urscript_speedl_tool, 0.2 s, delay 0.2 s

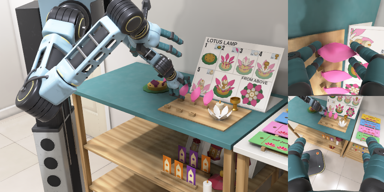R 21 280 1026, 33 57 75, 93 -5 -37, 112, tips 19 -66 131, 19 66 131, -19 66 131, -19 -66 131. L 155 680 1683, 45 75 49, 51 -66 54, 54, tips 18 35 131, 19 -36 131, -19 -35 131, -19 35 131. Base. Camera 739, -2 38 92, 100 6 0

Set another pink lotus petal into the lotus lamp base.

speedl(in_tool([0.000, 0.000, 0.000, 0.00, 0.00, 0.00]), a=5) # right
rq_move(0) # right
set_thumb([0.000, 0.000, 0.000]) # right
set_index([0.000, 0.000, 0.000]) # right
set_middle([0.000, 0.000, 0.000]) # right
set_ring([0.000, 0.000, 0.000]) # right
speedl(in_tool([0.001, -0.003, 0.003, 0.01, 0.03, -0.03]), a=5) # left
rq_move(147) # left
set_thumb([0.000, -0.025, 0.000]) # left
set_index([0.000, 0.028, 0.000]) # left
set_middle([0.000, 0.029, -0.001]) # left
set_ring([0.000, -0.028, 0.000]) # left
set_base([0.000, 0.000, 0.00])
